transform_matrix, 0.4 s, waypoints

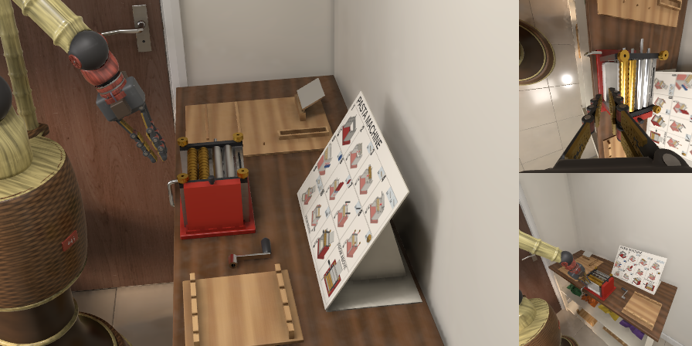R 459 52 165, 35 19 -92, 80 44 40, 14. Base. Camera 1322 -1213 1026, -37 77 -52, 91 41 -5
matrix: -0.484 0.804 0.347 0.459 0.875 0.443 0.195 0.052 0.003 0.398 -0.917 0.165; gripper: 0.014
base: 0.000 0.000 0.000

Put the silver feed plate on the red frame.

matrix: -0.611 0.716 0.338 0.466 0.789 0.582 0.195 0.085 -0.057 0.385 -0.921 0.197; gripper: 0.054
